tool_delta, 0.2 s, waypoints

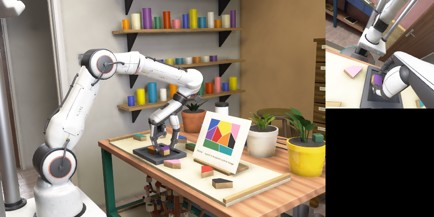R -11 419 1295, 0 100 0, -96 0 -27, 22, tips 21 36 176, 22 93 178, 10 64 89, -15 61 79, -31 60 72. Base. Camera 483, -1 20 98, 100 4 0

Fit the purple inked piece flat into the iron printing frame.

R501502501500500500485t501510498i501490498m500500500r500500500l501500500 B500500500
